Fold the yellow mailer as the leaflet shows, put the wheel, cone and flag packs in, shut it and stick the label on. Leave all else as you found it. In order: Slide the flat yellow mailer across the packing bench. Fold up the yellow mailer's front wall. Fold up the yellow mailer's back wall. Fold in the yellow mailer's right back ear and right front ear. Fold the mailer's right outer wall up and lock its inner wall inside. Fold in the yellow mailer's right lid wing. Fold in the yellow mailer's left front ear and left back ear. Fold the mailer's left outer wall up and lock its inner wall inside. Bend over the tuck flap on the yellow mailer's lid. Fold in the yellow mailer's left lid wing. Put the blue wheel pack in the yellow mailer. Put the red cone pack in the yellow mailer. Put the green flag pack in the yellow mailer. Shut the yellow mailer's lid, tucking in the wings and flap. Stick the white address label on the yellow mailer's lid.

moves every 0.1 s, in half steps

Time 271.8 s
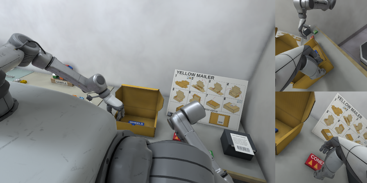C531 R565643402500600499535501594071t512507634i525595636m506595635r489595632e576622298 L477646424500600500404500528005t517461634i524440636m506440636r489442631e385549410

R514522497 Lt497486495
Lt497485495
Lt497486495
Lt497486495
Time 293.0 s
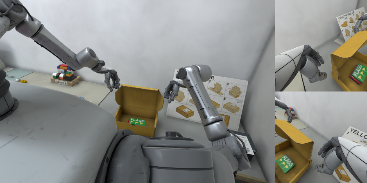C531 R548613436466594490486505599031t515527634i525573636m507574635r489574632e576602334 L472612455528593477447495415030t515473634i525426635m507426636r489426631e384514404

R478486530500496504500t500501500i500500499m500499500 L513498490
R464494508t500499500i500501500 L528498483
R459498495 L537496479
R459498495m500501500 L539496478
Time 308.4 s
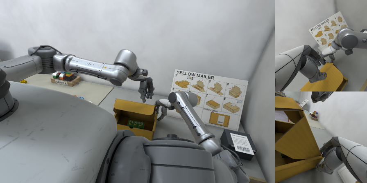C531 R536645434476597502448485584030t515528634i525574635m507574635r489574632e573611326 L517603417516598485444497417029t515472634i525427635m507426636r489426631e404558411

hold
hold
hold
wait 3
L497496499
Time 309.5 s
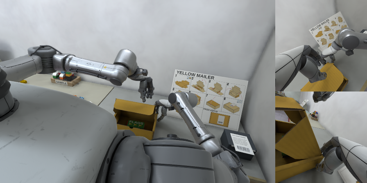C531 R536645433475597502448485584030t515528634i525574635m507574635r489574632e573611326 L517602417516598485444497417029t515472634i525427635m507426636r489426631e404558411

L492526469531498492500t499506500i500494501m500494500r500494500
L491536465533498491500
L492538473529500493500
L495536483528500493500
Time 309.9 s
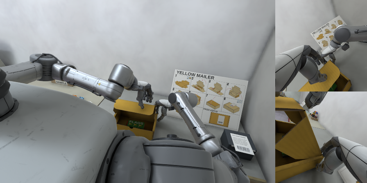C531 R536645433475597502448485584030t515528634i525574635m507574635r489574632e573611326 L516608413521598503445515418040t514478634i525421636m507421636r489420631e403567409

L497532488528500493500
L499532496521500494500
L498536501514500497500
L496538495512500497500e499530492
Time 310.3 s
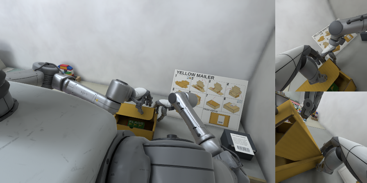C531 R536645433475597502448485584030t515528634i525574635m507574635r489574632e573611326 L516615412525595521446531422042t514479634i525421636m507420636r489420631e404576407

L494542485514500497500t500498500
Ri500500501 L493542483517500495500
L493544483517500495500
L494544485520500496500
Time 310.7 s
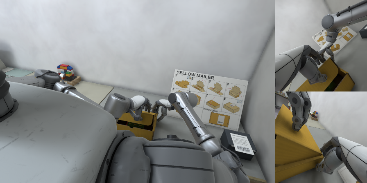C531 R536645433475597502448485584030t515528634i525575636m507574635r489574632e573611326 L515624409528591531447541426042t514479634i525421636m507420636r489420631e404584405

Ri500499500 L494544485520500496500e504538483
L496542484517500495500e502534484
Ri500498499 L495538487516500496500t500498499i499500499e503530486
L496526491510500498500t501497499e501522491
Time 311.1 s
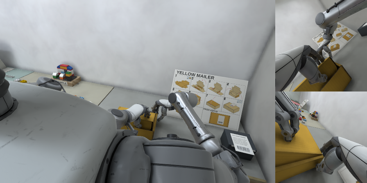C531 R536645433475597502448485584030t515528634i525574636m507574635r489574632e573611326 L514631406530586542449552432043t514479634i525420636m507420636r489420631e405591401

hold
Li500502500
Lt500497500m500502500r500503500
L499502503498500501500t500493499i500504499m500503499r500505500
L499504503486500503500t500493499
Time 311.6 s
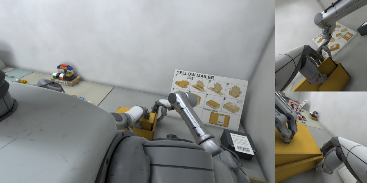C531 R536645433475597502448485584030t515528634i525574635m507574635r489574632e573611326 L514633406531585543449553432043t514479634i525419635m507420636r489423631e405592401

L498504501474502506500t500493499
Ri500498500 L493504488483502505500t500495499i500503500
L490506474500500500500t500496500m500503500e500508496
L491518471510500498500t500496500e505520490
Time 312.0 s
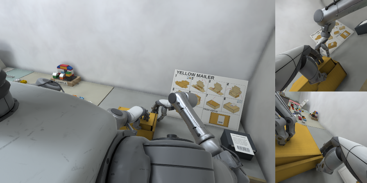C531 R536645433475597502448485584029t515528634i525572635m507574635r489574632e573611326 L513634404529589535447545428037t515474633i525421635m507420635r489425631e404592401

Ri500501500 L495528476512500497500t500497500i500503500m500504500e506526487
L496540484510500498500t499500500i500502500r500501500e503528486
L498540494508500499500t499507501i500498501m500499500r500495500
L499526498m500499500
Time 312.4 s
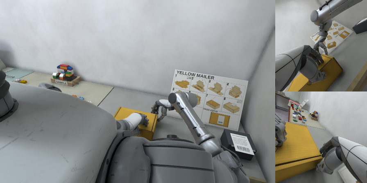C531 R536645433475597502448485584030t515528634i525573635m507574635r489574632e573611326 L513640401530586541448551432034t515473633i525423635m507422635r489424631e404597398

L497510499502500499500
L497504499m500499501
Lt500501500
L500504500
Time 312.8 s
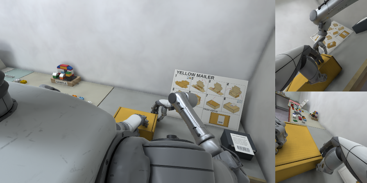C531 R536645433475597502448485584030t515528634i525573635m507574635r489574632e573611326 L513641401531585543448552432041t514478634i525420636m507420635r489420631e404598398

Le489528483
Le477558464
Lm500500501e474574450
Le476574445
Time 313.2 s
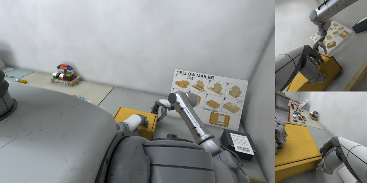C531 R535645433475597502448485584030t515528634i525573635m507574635r489574632e573611326 L513641401530585543448552432042t514478634i525420636m506419635r489420631e401607392

Lm500501501e481572441
Le487558449
hold
hold
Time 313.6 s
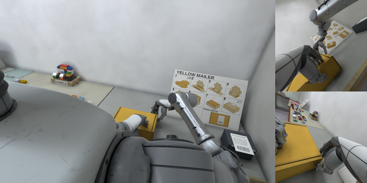C531 R535645433475597502448485584030t515528634i525573635m507574635r489574632e573611326 L513641401531585543448552432042t514478634i525420636m506419635r489420631e398618383

hold
R537478496500502500500 L498456501m500502501
R574456490500504500500 L497416503497502503500
R593440479500504500500 L486422514493512509500m500501500
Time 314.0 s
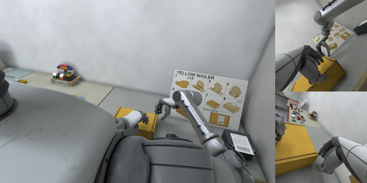C531 R543641433476597502450485585030t515528634i525573635m507574635r489574632e577609325 L513633401530586542448551432041t514478634i525420636m506421636r489420631e399616385

R587440464502504499500 L473462524487522516500m500499499e458434553
R576456447511508500500 L463486532485528521500
R568476432520514501500 L461490532485530521500
R565494421526520501500 L461492532483532522500
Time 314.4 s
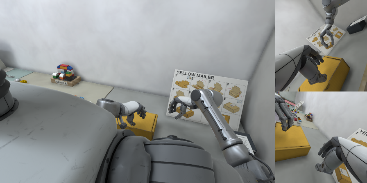C531 R559632423476596511455479587030t515528634i525573635m507574635r489574632e586606311 L506629407524593528430537439041t514478634i525420636m506420635r489420631e390602395

R563500415530522501500 L463490532483532522500
R561504414531522503500e497540366 L464490534483530522500
R563504413531522503500e485540368 L464492534483530522500
R561504416530522501500 L464492534483530522500
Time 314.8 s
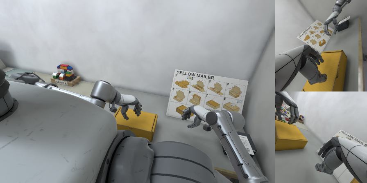C531 R571632409478592532467462586030t515528634i525573635m507574635r489574632e586614283 L500628412515598515415520452041t514478634i525420636m506420635r489420631e381583403

R560504416530524501500 L464492534483530522500
R561504416533524502500 L464492534483530522500
R563506413533524502500 L464492534483528522500
R561506416530522501500 L466492533483528522500
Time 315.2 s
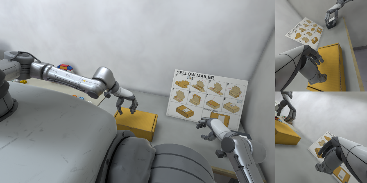C531 R586632390486580558483440578030t515528634i525573635m507574635r489574632e579618258 L491627420499600500404499473041t514478634i525420636m506420635r489420631e380562408

R561506416530524501500e453512409 L466494533483530522500
R562506418533524502500e446516422 L466494533483530522500
R562508424533524502500e431532445 L468494528483528522500
R566512438530524501500e418554483 L478494515489518515500
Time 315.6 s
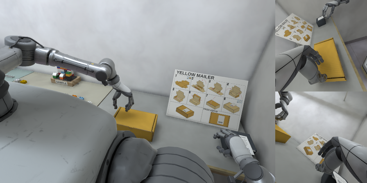C531 R599633374496565576495424565030t515528634i525573635m507574635r489574632e568622241 L484626426483598490402482494041t514478634i525420636m506420635r489420631e386549410

R569518451530522501500e411572520
R570520460530522501500e415572546
R571520461532524500500e423564560
R571520461532524500500
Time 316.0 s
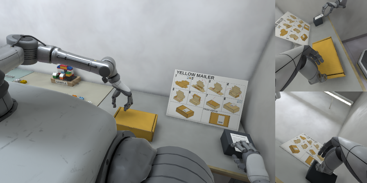C531 R615636365510547588505412546030t515528634i525573635m507574635r489574632e550635248 L483625427480597489402479497041t514478634i525420636m506420635r489420631e387548410

R565520464529522502500
R541512478518514502500
R514504492
hold
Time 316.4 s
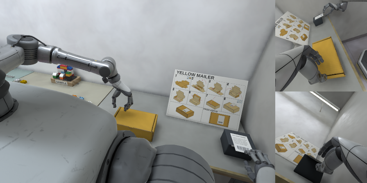C531 R625639361519534592510406533030t515528634i525573635m507574635r489574632e544641257 L483626427479597489402479497041t514478634i525420636m506420635r489420631e387548410

R497496499500500500500
R499496503t500501500i500499500m500498500r500497500
R503496518t501505500i500495500m500495500r500494500
R508496536r500494500
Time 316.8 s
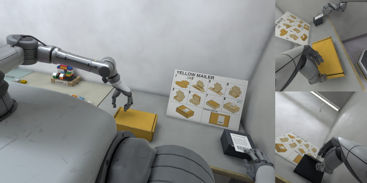C531 R625638363518534592510406533024t515531634i525571635m507571635r489570632e544641258 L483625427479597489402479497041t514478634i525420636m506420635r489420631e387548410

R508496542t501504500i500495500m500495500r500494499
R507498534t501504500i500495500m500495500r500494499
R502498516i500495500m500495500r500494500
R500496504t501504500i500495500m500495500
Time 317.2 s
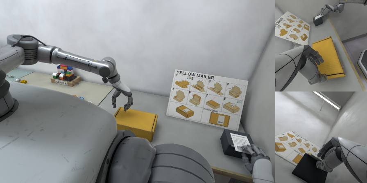C531 R627638369519534592510406533014t516535634i525564635m507565635r489563631e547641264 L483626427479597489402479497041t514478634i525420636m506420635r489420631e387548410

Rt501504500i500495500m500495500r500495500
Rt501504500i500495500m500495500r500494500
Rt501504500i500495500m500495500
Rt501504500i500494500m500495500r500496500
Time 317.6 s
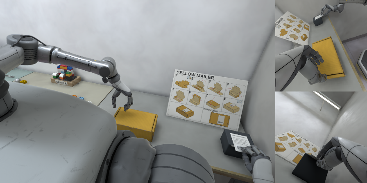C531 R627638369519534592510406533003t517540634i525559636m507559636r489557632e547641264 L483626427479597489402479497041t514478634i525420636m506420635r489420631e387548410

Rt501504500m500495500
Rt501504500i500498499m500499499r500499500
Rt500501500i499497499m500498499r500499499
Rt501505498i499495498m500497498r500498499
Rt501509497i498493498m499496499
Rt501512496i498492497m499495498
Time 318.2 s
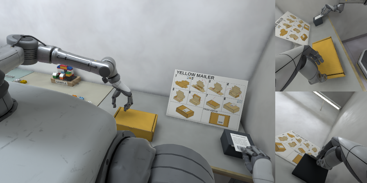C531 R627638369519534592510406533000t517541634i525556636m507557635r489556631e547641264 L483626427479597489402479497041t514478634i525420636m506420635r489420631e387548410

Rt501512496
Rt501512496m500496498
R497496499t501512496r500498499
R497478497t501511496e509494486
R495456493t501511496
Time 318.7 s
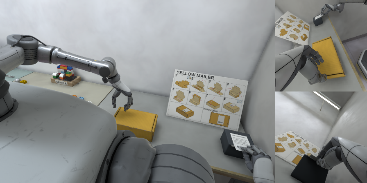C531 R627636369518534592510406533000t517542634i525555635m507556635r489555631e548641263 L483626427479597489402479497041t514478634i525420636m506420635r489420631e387548410

R487442494t500511497
R475438497t500510497
R447440512t500510497
R421442524t500510497e498490458
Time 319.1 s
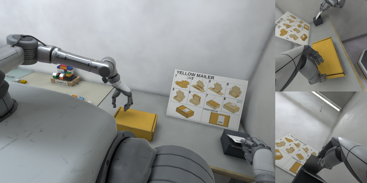C531 R620624370519534592510406533000t517543634i525555635m507556635r489554631e549639256 L483625427479597489402479497041t514478634i525420636m506420635r489420631e387548410

R405450531t500510497e500486455
R398462531t500510497e508482456
R395478535t500509496e521476460
R392490538502498499500t499509496e555458459
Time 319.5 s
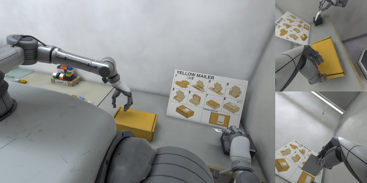C531 R599618378519534592510406533000t517543634i525555635m507556635r489554631e551634245 L483625427479597489402479497041t514478634i525420636m506420635r489420631e387548410

R392496536t499509497e586436468
R391498534t499510497i499494498e586440490
R393498534t499510497e558466516
R392498536t499510497e535490534
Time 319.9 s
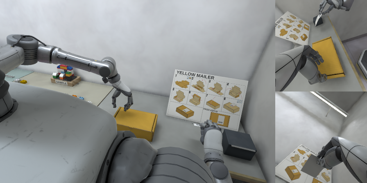C531 R577618386519534592510406532000t517543634i525555636m507556635r489554631e566624242 L483626427479597489402479497041t514478634i525420636m506420635r489420631e387548410

R392498536t499509497e518506545
R392498536t499509497e505518550
R392498536t499509497e494526556
R392498536t499510497e482532559
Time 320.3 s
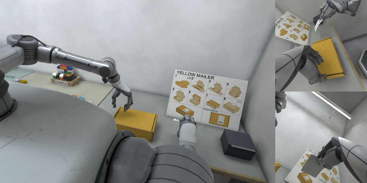C531 R555618394519534592510406532000t517543634i525555636m507556635r489554631e567627251 L483626427479597489402479497041t514478634i525420636m506420635r489420631e387548410

R391498534500496500500t499510497e473536562
R391498534t499510497e465540563
R394496535t498509496e458540564
R394496535t498509496e448538565
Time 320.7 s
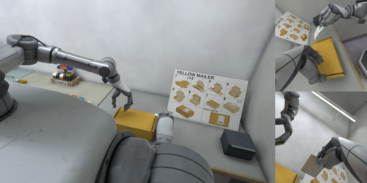C531 R533618402518534593509406532000t517543634i525555636m507556635r489554631e559635264 L483625427479597489402479497041t514478634i525420636m506420635r489420631e387548410

R394498535t498509496e442536566
R391500534t498510497e434536562
R391504528t498510497e425534555
R397508521t498510497e424528543
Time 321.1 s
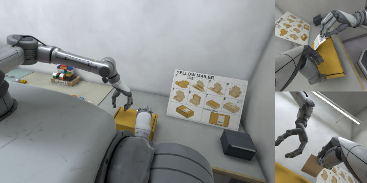C531 R511619409518534593509406532000t517543634i525555636m507556635r489554631e545643276 L483626427480597489402479497041t514478634i525420636m506420635r489420631e387548410

R433506511t498510497e452516525
Rt498510497e483504511
R499500498t498510497
Rt498510497
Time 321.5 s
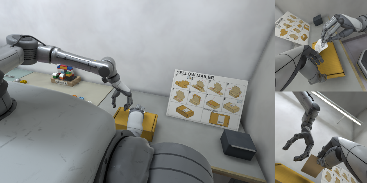C531 R505619410517534593509406533000t517543634i525555636m507556635r489554631e538645279 L483625427480597489402479497041t514478634i525420636m506420635r489420631e387548410

Rt498509497
Rt497509496
Rt497509496
R502500499t497510497
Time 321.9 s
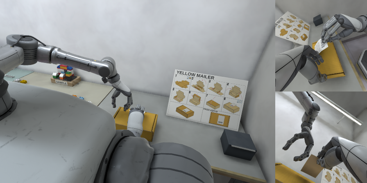C531 R505620410517534593509406533000t517543634i525555636m507556635r489554631e538645279 L483626427480597489402479497041t514478634i525420636m506420635r489420631e387548410

Rt497510497
Rt497510497
Rt497510496
Rt497510496
R500508496496500501500t497510496
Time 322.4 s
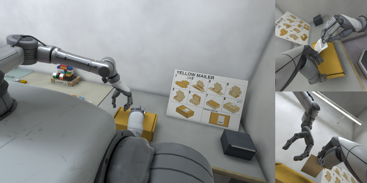C531 R506620410517534593509406533000t517543634i525555636m507556635r489554631e539645279 L483626427480597489402479497041t514478634i525420636m506420635r489420631e387548410

R500524494492500501500t497510497
R500536494488500503500t497510497m500497499
R500540494486500503500t497510497
R500538494486500503500t497510497
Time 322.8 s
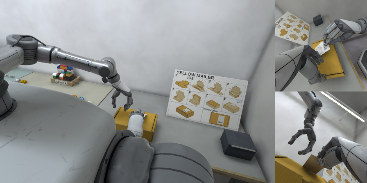C531 R506627409517541590511409539000t517543634i525555636m507557636r489554631e540645278 L483626427480597489402479497041t514478634i525420636m506420635r489420631e387548410

R498534494484500504500t496509496
R499530498483500505500t496509496
R500528500483500505500t496509496
R500520500486500503500t496510496i499495498e511496511
